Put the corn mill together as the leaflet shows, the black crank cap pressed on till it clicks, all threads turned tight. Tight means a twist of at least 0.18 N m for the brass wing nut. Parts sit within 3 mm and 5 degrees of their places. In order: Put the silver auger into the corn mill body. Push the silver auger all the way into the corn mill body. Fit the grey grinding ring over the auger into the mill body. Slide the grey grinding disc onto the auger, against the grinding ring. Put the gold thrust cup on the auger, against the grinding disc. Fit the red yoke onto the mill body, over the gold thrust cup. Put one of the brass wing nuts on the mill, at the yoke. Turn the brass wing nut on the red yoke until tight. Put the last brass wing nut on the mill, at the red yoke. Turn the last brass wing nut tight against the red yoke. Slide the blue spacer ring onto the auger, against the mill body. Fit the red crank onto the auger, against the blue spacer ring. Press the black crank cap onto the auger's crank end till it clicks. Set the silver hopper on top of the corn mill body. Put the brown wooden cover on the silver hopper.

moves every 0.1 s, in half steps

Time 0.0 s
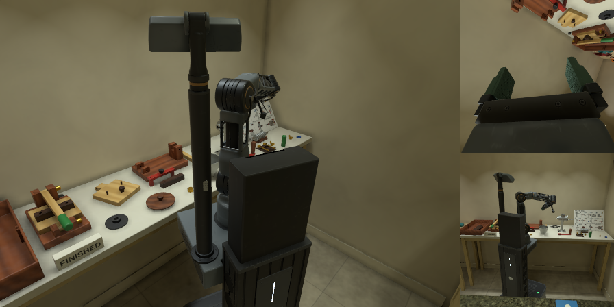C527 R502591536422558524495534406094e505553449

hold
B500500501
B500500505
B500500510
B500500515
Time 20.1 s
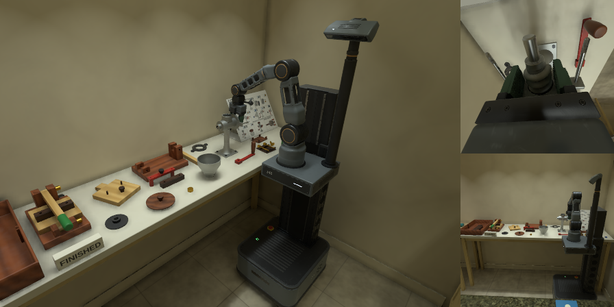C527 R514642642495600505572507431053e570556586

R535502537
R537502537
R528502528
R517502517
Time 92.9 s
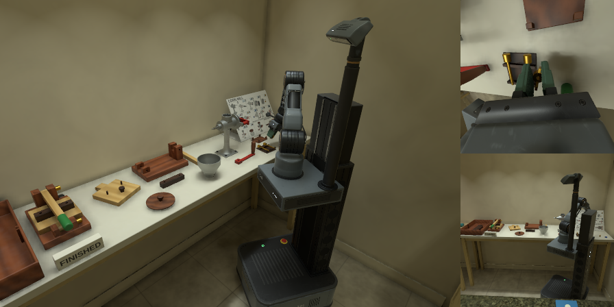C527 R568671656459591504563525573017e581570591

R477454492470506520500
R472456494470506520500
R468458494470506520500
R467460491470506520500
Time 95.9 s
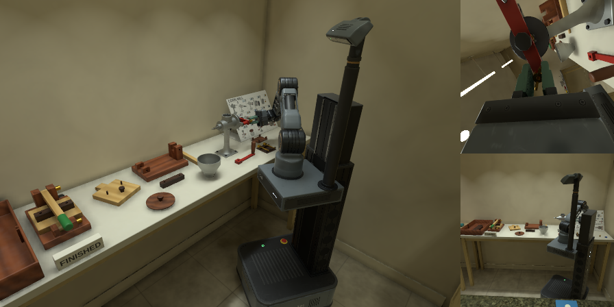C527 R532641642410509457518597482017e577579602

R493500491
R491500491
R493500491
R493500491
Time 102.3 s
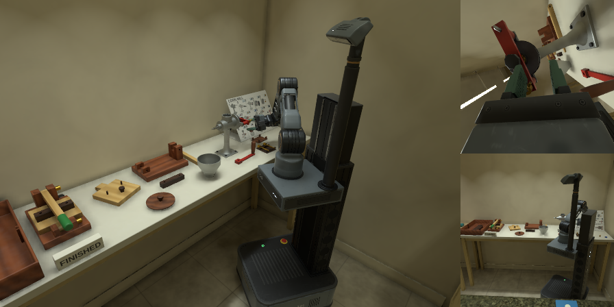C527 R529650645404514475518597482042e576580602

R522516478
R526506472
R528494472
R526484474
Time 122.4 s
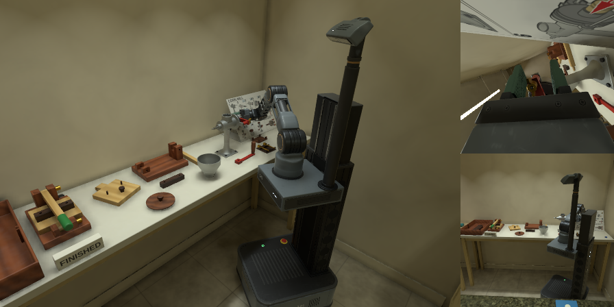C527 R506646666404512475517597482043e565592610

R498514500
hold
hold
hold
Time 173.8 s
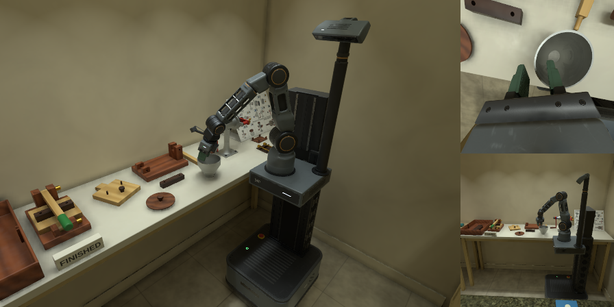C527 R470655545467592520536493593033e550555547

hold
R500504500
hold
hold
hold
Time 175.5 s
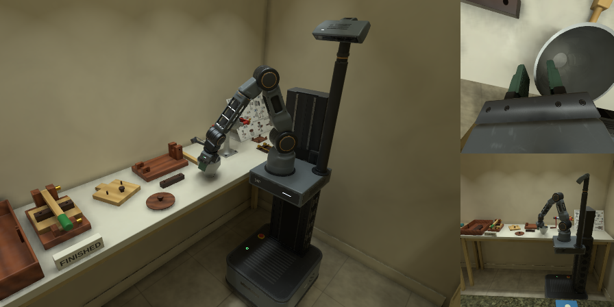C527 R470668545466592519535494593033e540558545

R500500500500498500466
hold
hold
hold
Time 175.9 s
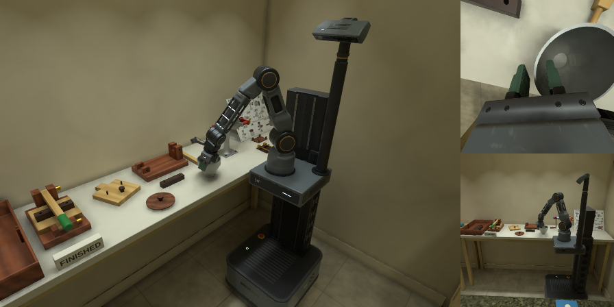C527 R470668545466592518534494594028e540558545

hold
hold
hold
hold
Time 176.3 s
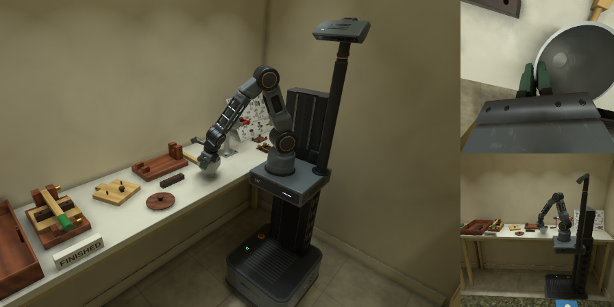C527 R470668545466592519534494594008e540558545

R500496500
R500478500498502500500
R500454504
R503428514502502500500
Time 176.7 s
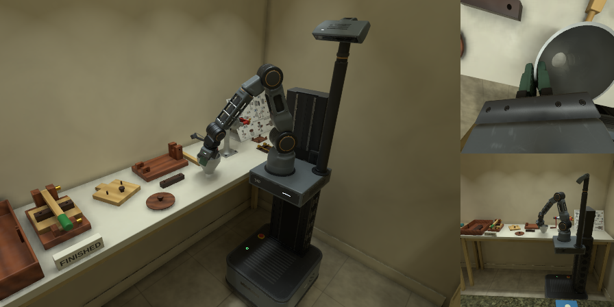C527 R470661545466592518535495593008e544556546

R508408527502504500500
R511400539
R512402547502504500500
R514406553502504500500
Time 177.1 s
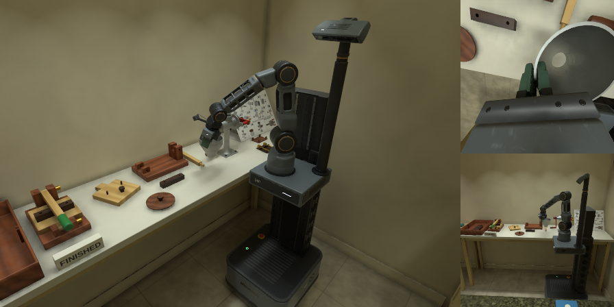C527 R473640554467592519538495592008e561553550

R516410557502504500500
R517414563
R517416567502504500500
R519420572
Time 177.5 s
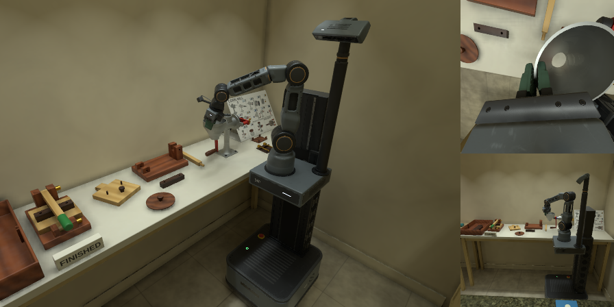C527 R477621568467592520540495591008e573553550

R520424578502504498500
R522432582502504498500
R524436586502504500500
R525442590502504500500
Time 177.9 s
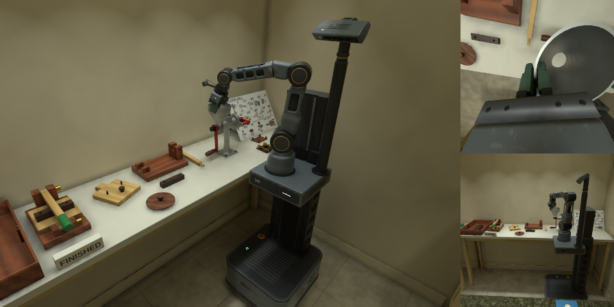C527 R482607586468592520542495591008e577554547

R525452594502506500500
R527466598502506498500
R527478598502506498500
R524496584502506500500
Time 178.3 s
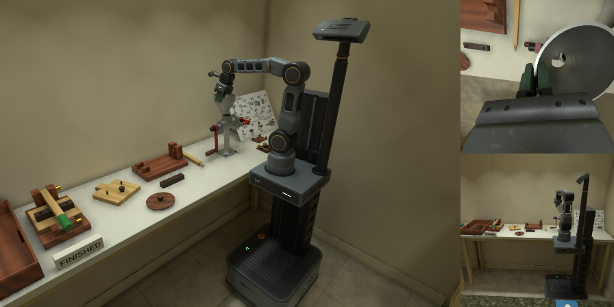C527 R488600606468592521546495589008e573553547

R517512563502506500500
R511516537504506498500
R505516516
R502510506502502500500
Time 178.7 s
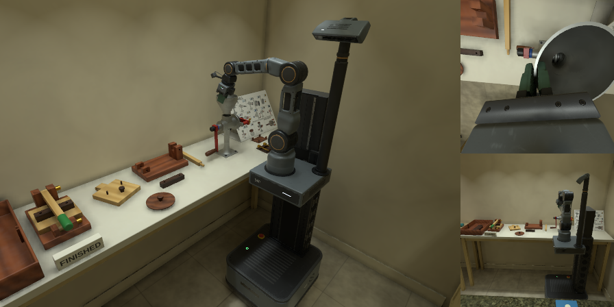C527 R490604613469592523548494587008e570553548

hold
hold
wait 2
R502506498504500496500
R504512498506500496500
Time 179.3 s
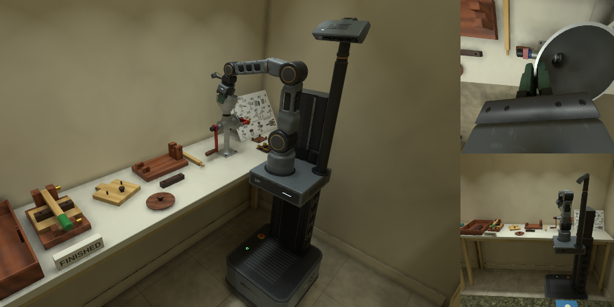C527 R490605614470592524548493587008e570553548

R502514498
R500512500
R500512500502500498500
R502512500
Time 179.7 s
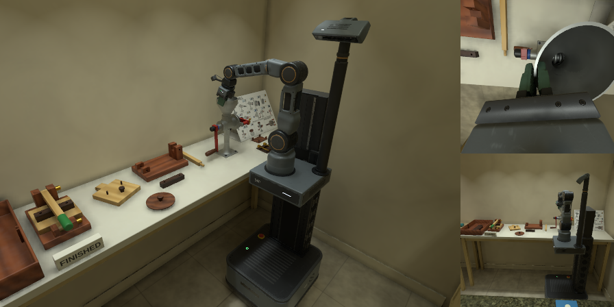C527 R490608613470592526548491587008e570553548

R502514500
R500514500
R500512500
R500510500
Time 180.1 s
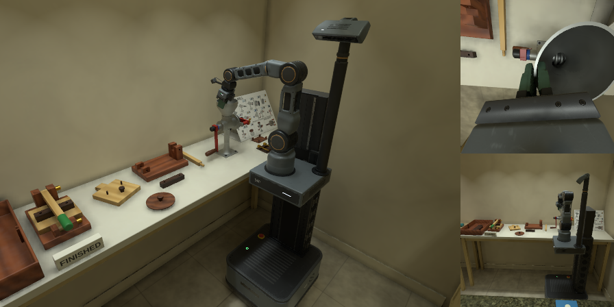C527 R490611613471592526548491587008e570553548

hold
hold
R502502500500500500540
hold
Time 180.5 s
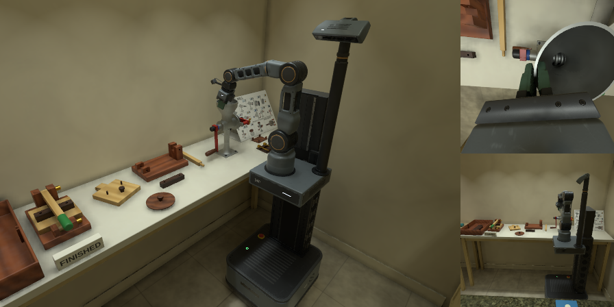C527 R490612613470592526548491587008e570553548

hold
R500502500
hold
hold
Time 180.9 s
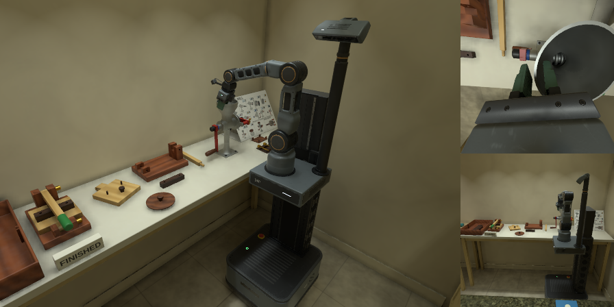C527 R490612613471592526548491587028e570553548

hold
hold
hold
hold
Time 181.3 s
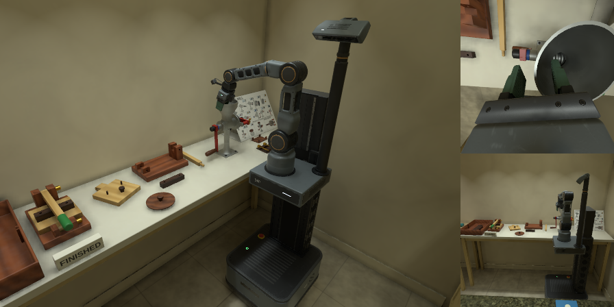C527 R490612613471592526548491587048e570553548

R500496500
R500478500
R500456498
R495444490
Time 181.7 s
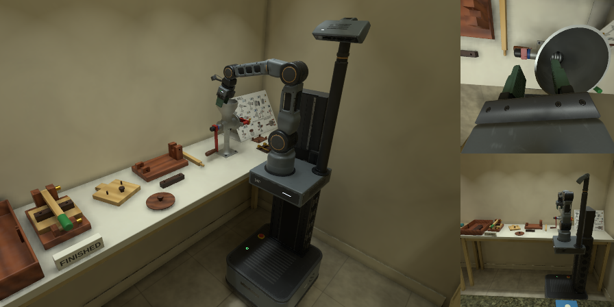C527 R490605613471592526548491587048e571553548

R488444479
R472468452
R456496424498496500500
R449516412498486502500
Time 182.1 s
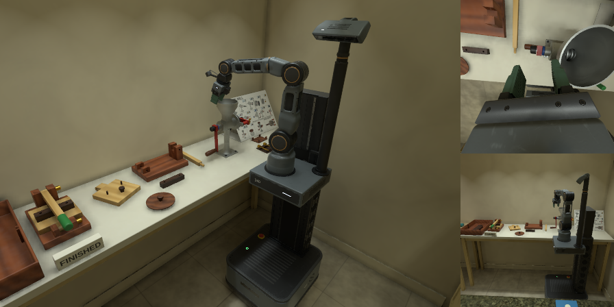C527 R483600600470592525546491588048e572553548

R449530412498478502500
R451538412498476502500
R451542412496478500500
R451546412496478500500
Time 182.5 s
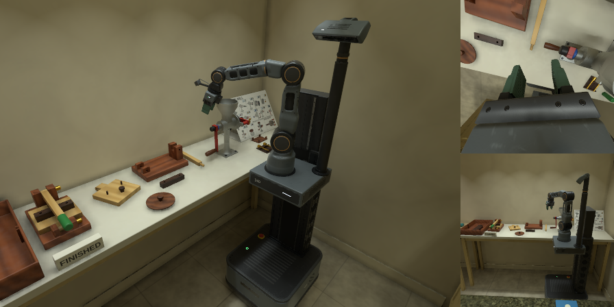C527 R472609581466592518531493595048e570553550

R450548414496478502500
R452550414498480502500
R452552414498480500500
R452554416496480500500
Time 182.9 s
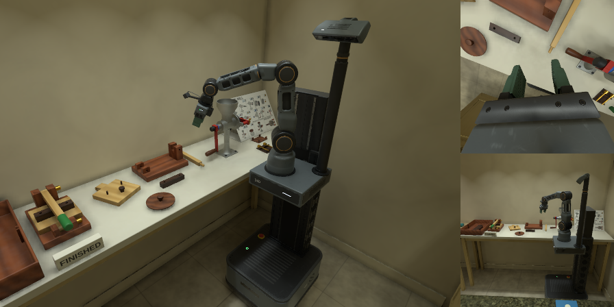C527 R461619562464593511516494599048e562553551

R454554418496482502500
R454554418498482502500
R454556416498480500500
R454558418496480500500
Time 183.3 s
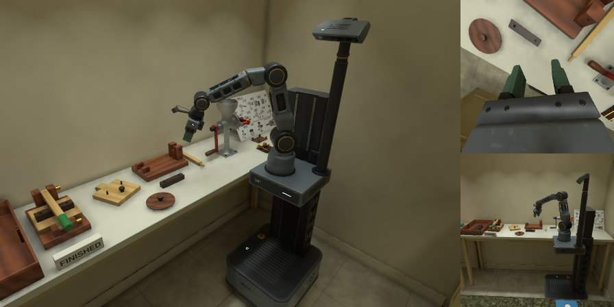C527 R451631544463593504502496600048e550555549

R454558418496482502500
R454558418498482502500
R456560420498480500500
R456560420498480500500
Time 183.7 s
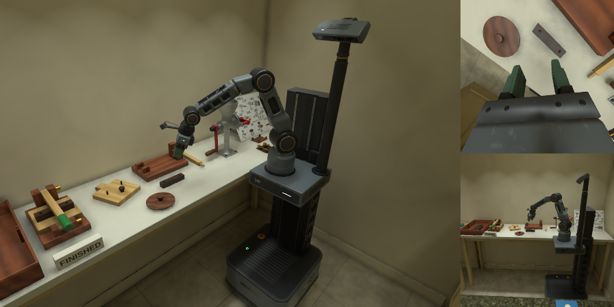C527 R441644526463593498488497599048e535560544

R456562420498480500500
R456564422498478500500
R458564425496476502500
R460564425496474500500
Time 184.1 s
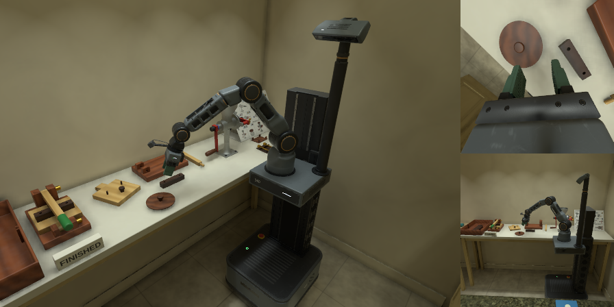C527 R431658509464593490471499596048e521569537

R459564429498474500500
R464560441498480500500
R475552456498486502500
R484536473
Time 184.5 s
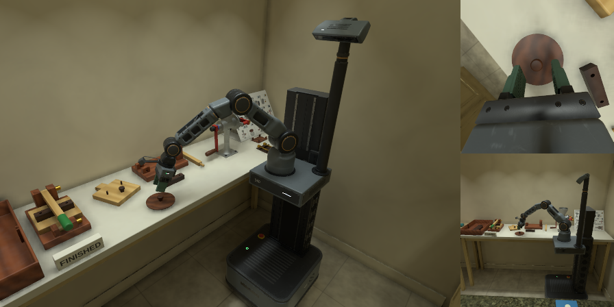C527 R425670497466593484458500591048e511581530

R493524487
R496512496
hold
hold
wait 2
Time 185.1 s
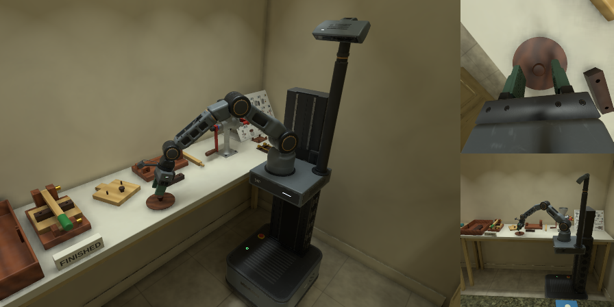C527 R424672496465592484458500591048e509583529

R500516500
R500532500
R500538500500500498500
R500532500
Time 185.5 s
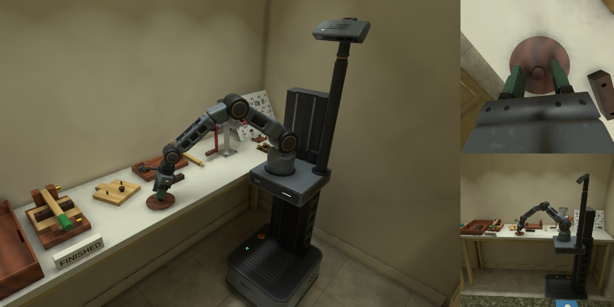C527 R424677496466593484458500591048e507586528

R502526500
R500518500
R500510500
hold
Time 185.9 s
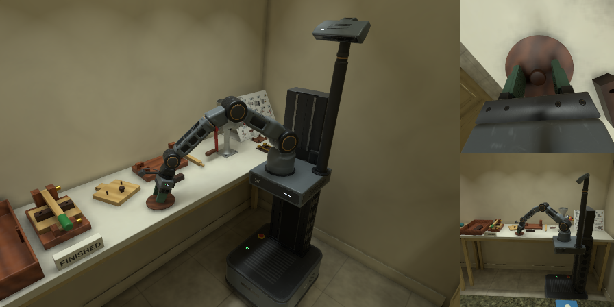C527 R424682496466593484458500591048e506588528

hold
hold
R500498500500500500460
R500498500500500500460
R500500500500500500460
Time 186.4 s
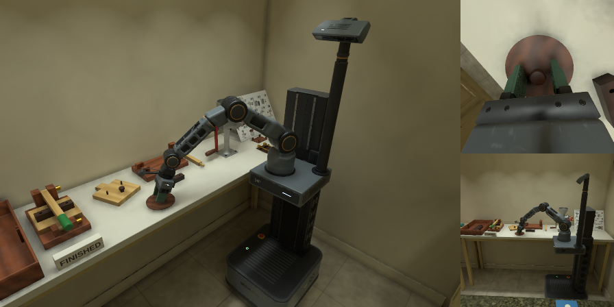C527 R424681496466593484458500591040e506588528

R500500500500500500460
R500500500500500500464
hold
hold
hold
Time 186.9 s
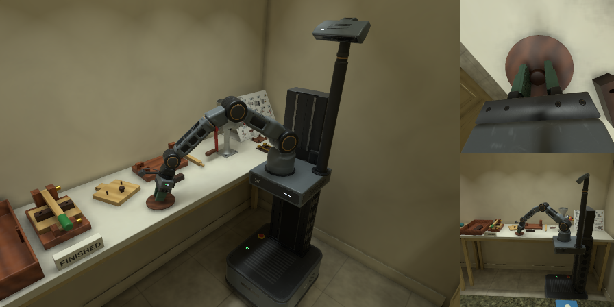C527 R424682496466593484458500591026e506588528

R502490502
R504470504
R509448517
R519430538
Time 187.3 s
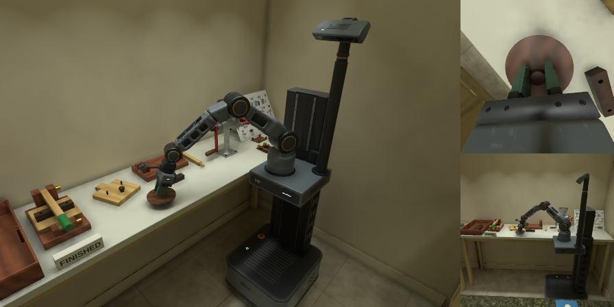C527 R425674498466593484458500591026e509584529

R528422554
R534422561500502500500
R535426563500508500500
R535428567500516500500
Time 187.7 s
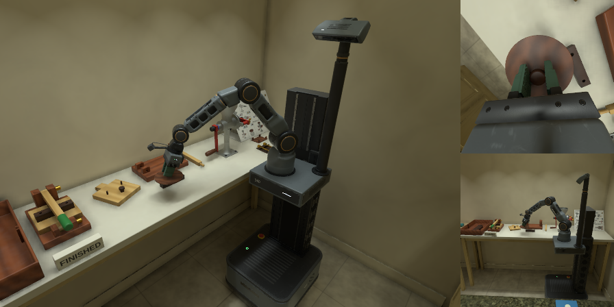C527 R433657512465592485462500593026e520570537

R535430569500520498500
R537430569500522498500
R537432571502522500500
R539432573502522500500
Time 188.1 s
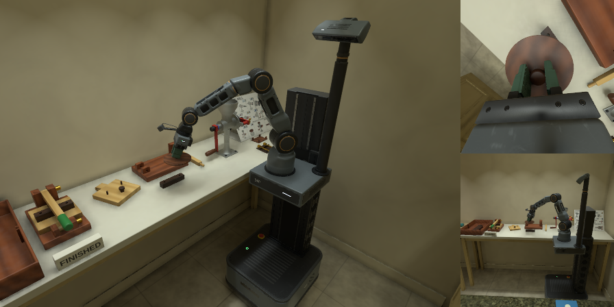C527 R441641527463592491478500597026e533561544

R539434573500520500500
R538436575500520500500
R540438575500522498500
R540438577500522498500
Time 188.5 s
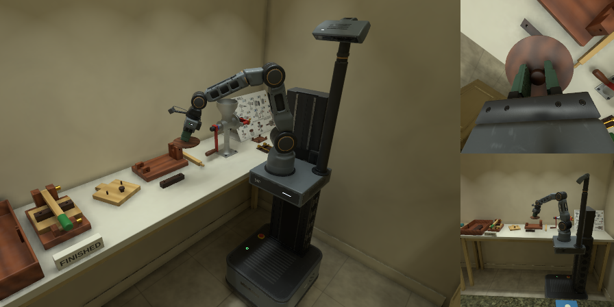C527 R450627544462593497494501600026e548555549

R540440577502520500500
R542442577502520500500
R542444579500520498500
R542444581500520498500
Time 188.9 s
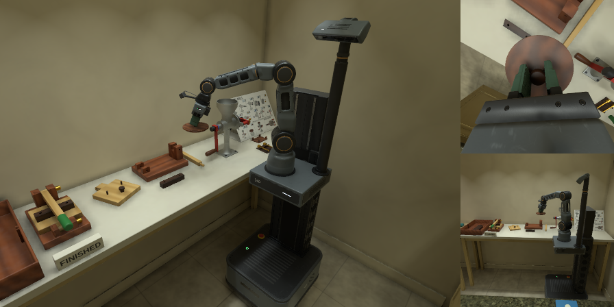C527 R460615561463593502508501600026e560553551

R542446581502520500500
R544448582502522500500
R544450584500522500500
R544452586500522500500
